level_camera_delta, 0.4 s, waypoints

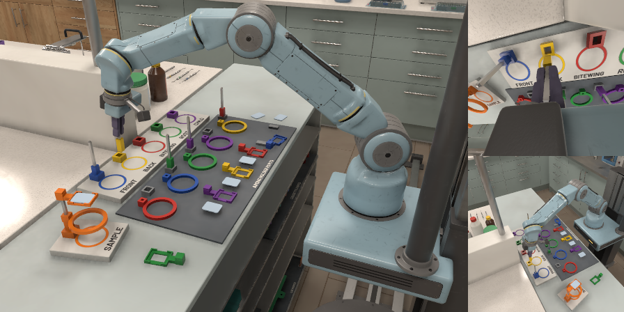R -310 521 1003, -16 99 5, 39 2 92, 5. Camera 1529, -1 51 86, 100 2 0

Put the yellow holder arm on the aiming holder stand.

R490514504501501500495
